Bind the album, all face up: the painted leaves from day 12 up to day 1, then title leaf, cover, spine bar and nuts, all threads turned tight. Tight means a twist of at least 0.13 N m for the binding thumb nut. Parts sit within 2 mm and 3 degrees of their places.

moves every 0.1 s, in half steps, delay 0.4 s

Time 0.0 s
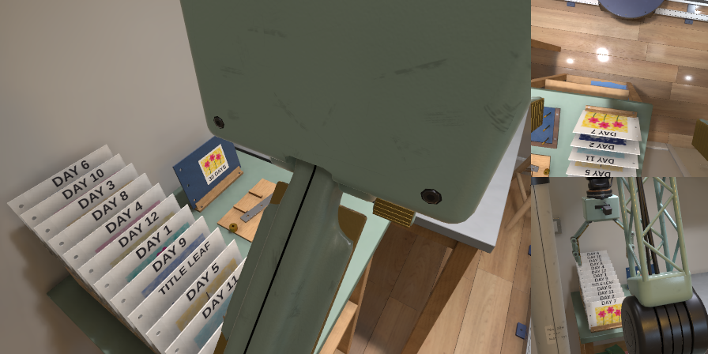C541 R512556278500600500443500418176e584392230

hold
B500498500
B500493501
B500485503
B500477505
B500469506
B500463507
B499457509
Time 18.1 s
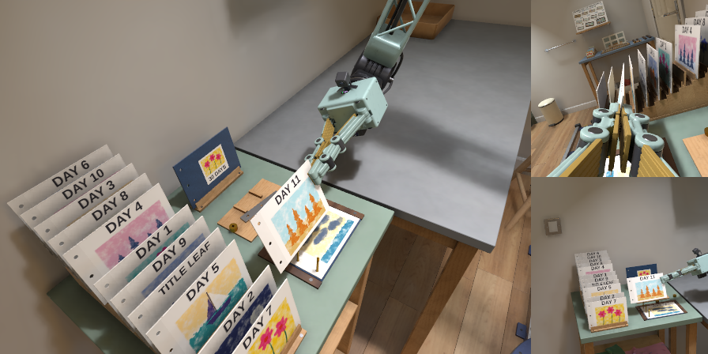C541 R518606372451520415430549552001e594480409

R516526526466504447500
R515526527467504449500
R516528526470504452500
R514530522473504457500
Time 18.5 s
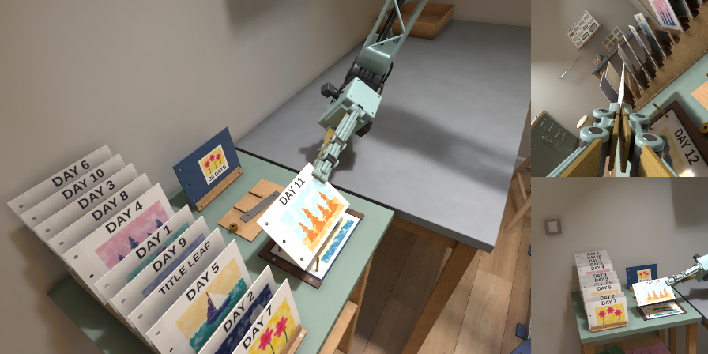C541 R521612378457516411457583536001e594491415

R508534513482502470500
R504536508488500482500
R502532504
R502522501
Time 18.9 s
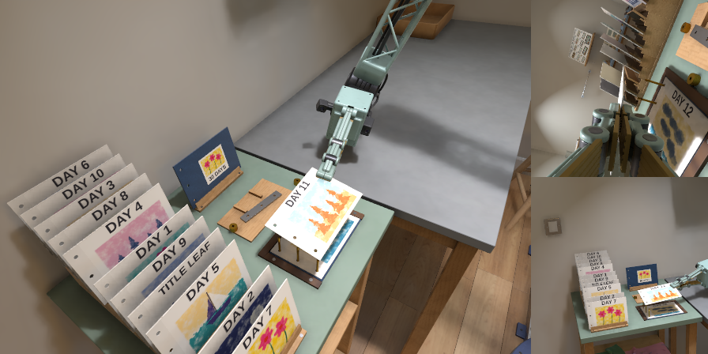C541 R525618384460511409493599515001e595502421

R500510500
hold
hold
hold
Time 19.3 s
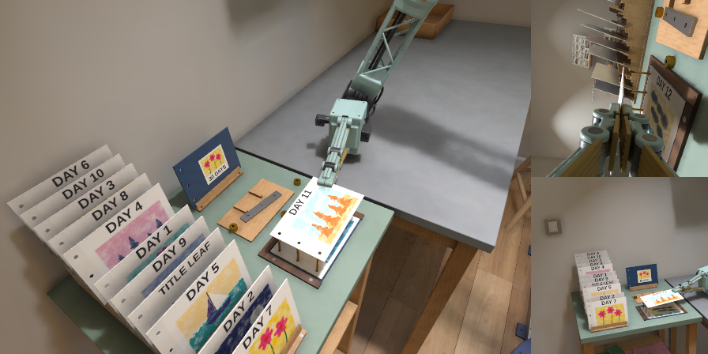C541 R526625385462508408505600506001e594512424

R500506500
R500510500
R500512500
R500510500
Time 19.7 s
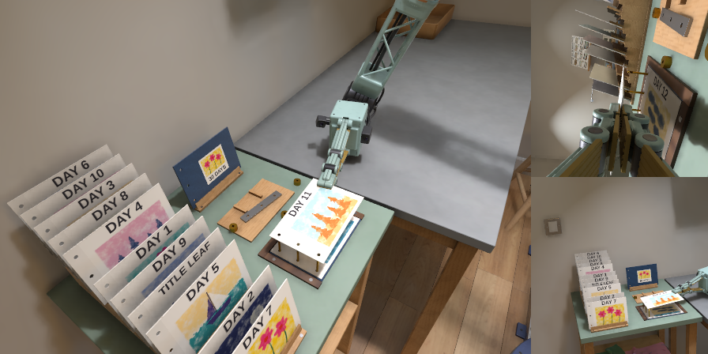C541 R526625385461508408505600507001e595513424

R500512500500502500500
R500514500501502498500
R500518500505500496500
R498520499510500492500
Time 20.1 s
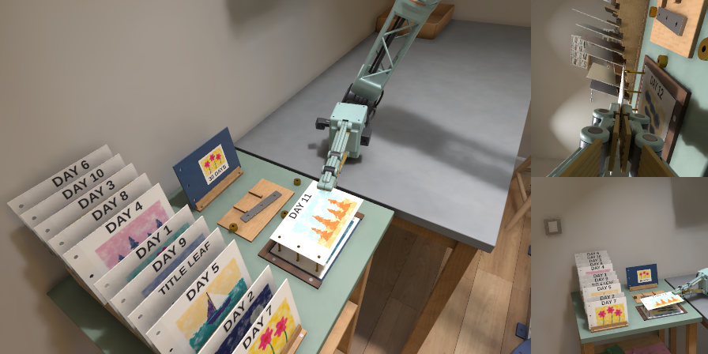C541 R526627385461508408505600507001e594514424

R497518498513500492500
R498514499512500493500
R500508500
hold
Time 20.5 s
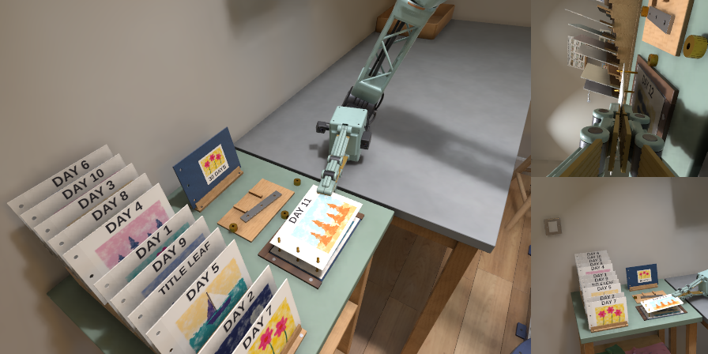C541 R526631385461511408507599509001e594516424

hold
hold
R500500500500500500513
hold
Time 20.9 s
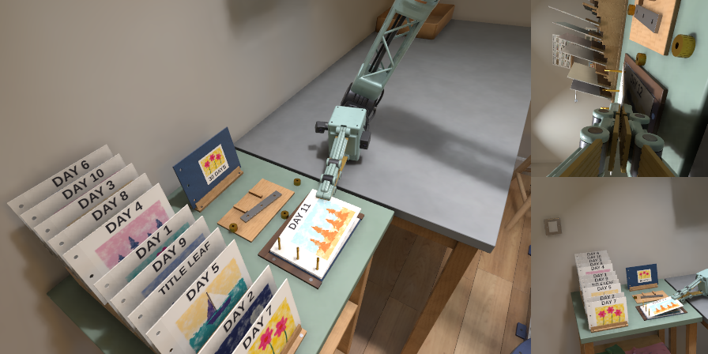C541 R526633385461517409510598515001e594513423

hold
hold
hold
hold
hold
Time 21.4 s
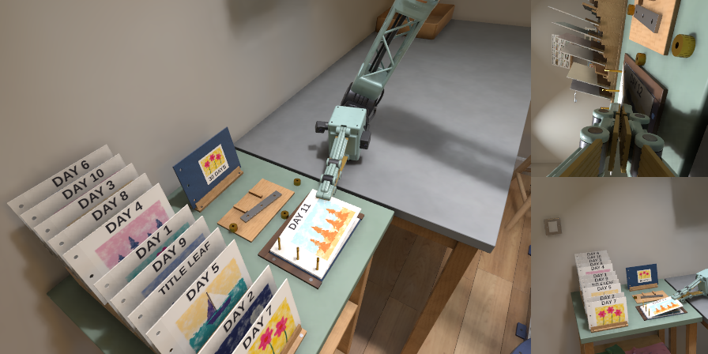C541 R526633385461518409510598515010e594513423

hold
R506500509
R514496522
R515478535502500504500
R503456541505500511494
R480428540509498518500
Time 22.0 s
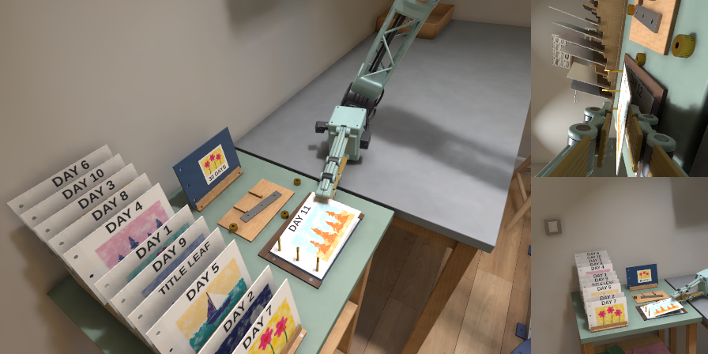C541 R526633385461518409510598515019e594513423

R453414533514498529500
R422418519517498538500
R397432505520500545500
R379446492522500549500
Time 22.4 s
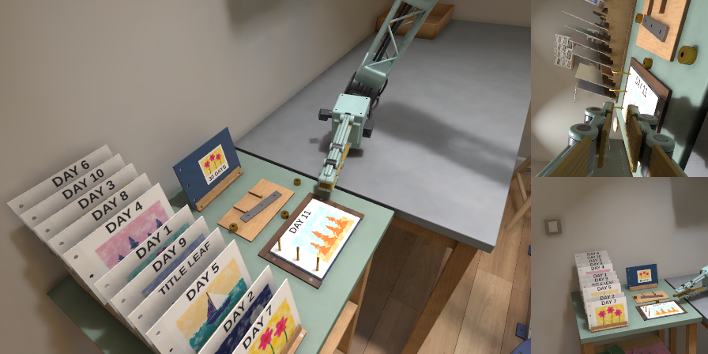C541 R527627393460518410505598517013e598510426

R371450489523502552500
R367456489522504554500
R368456487520504555500
R367456489520506555500
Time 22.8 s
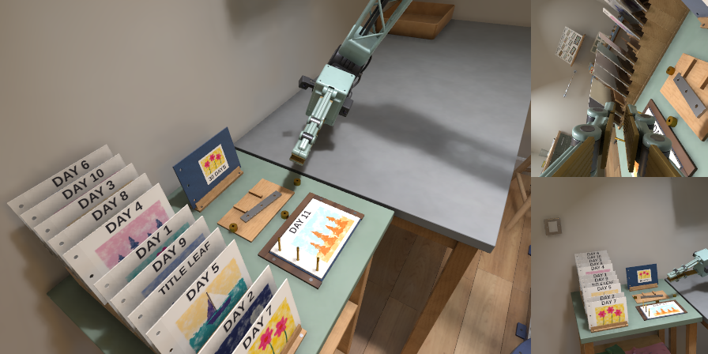C541 R509610396457519412476592531013e596500420

R367456489520506555500
R368456487520506555500
R368460487522508554500
R379478475517508546500
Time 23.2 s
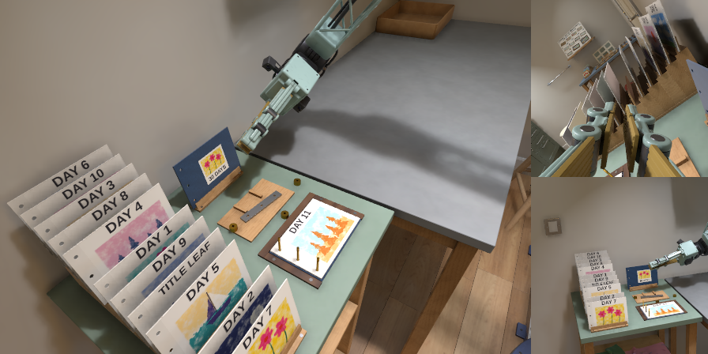C541 R481600394453517413443569544013e586503412

R393498465511508537500
R416520452505510525500
R441528445
R462520457
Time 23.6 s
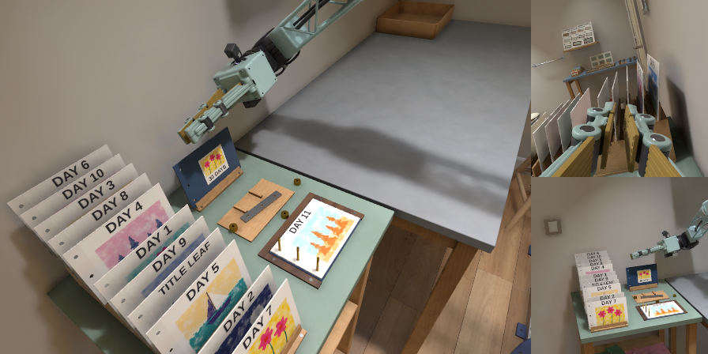C541 R453590391449513415422535552013e576513404

R478512473498506503500
R492504487
R498504496500504500500
hold
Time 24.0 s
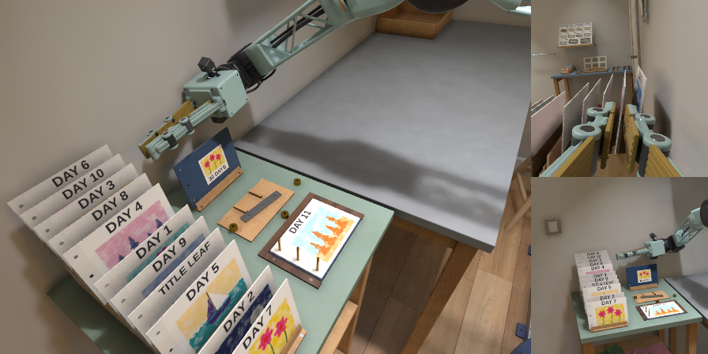C541 R436594380446509416419522555013e567526395

hold
R485502480
R471500458
R467502453
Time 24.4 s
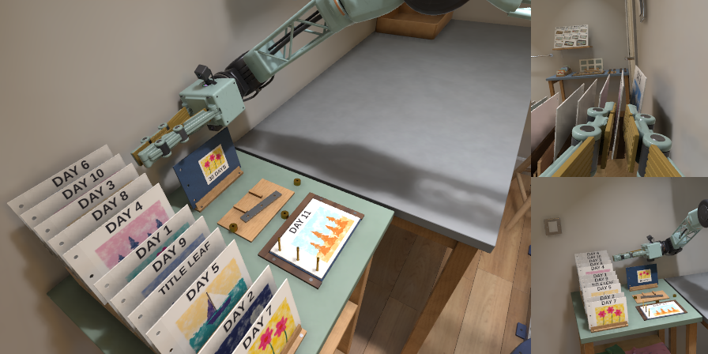C541 R435594379444508417420521556013e567525394

R474500463
R487500484
hold
R500500500
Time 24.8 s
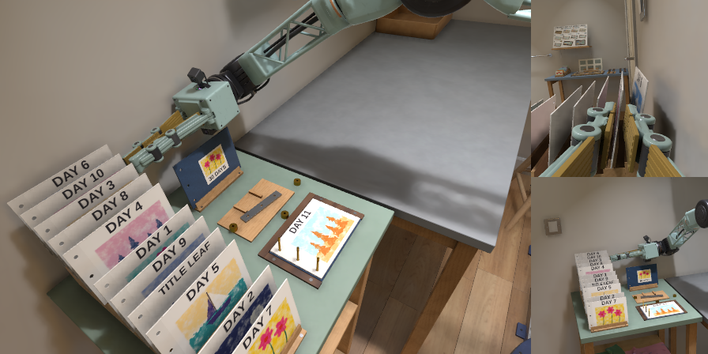C541 R431594373445509417420521556013e565525391

R501498498500500500487
hold
R500500500
hold
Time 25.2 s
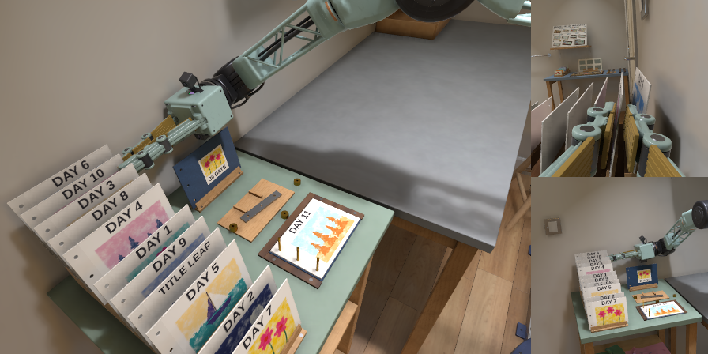C541 R429595370444509417420521556013e563526388

hold
hold
hold
hold
